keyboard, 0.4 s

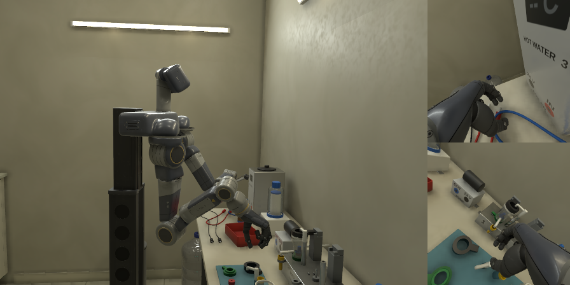R 158 481 1186, 1 100 0, 98 -1 21, 23, tips 15 28 124, 24 66 126, 7 66 125, -10 40 66, -21 40 59. L 129 572 1983, 24 97 6, 24 0 -97, 35, tips 15 -22 124, 23 -72 125, 6 -71 125, -10 -40 66, -22 -39 60. Base. Camera 622, 0 10 99, 100 -2 0

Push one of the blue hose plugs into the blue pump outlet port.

R> x1 L> d3 r58 s1 k3 e6 j1
